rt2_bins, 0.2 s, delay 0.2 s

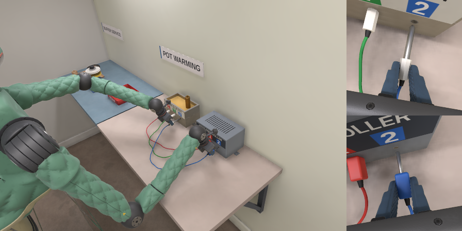R 815 -445 978, 41 -8 -91, -20 -98 0, 20. L 882 -68 977, 43 -8 -90, -19 -98 0, 17. Camera 6 -1039 1967, 56 60 -58, 67 -73 -10

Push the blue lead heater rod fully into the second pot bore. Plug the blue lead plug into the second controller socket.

0 133 127 128 128 128 128 255 135 127 128 128 128 128 254
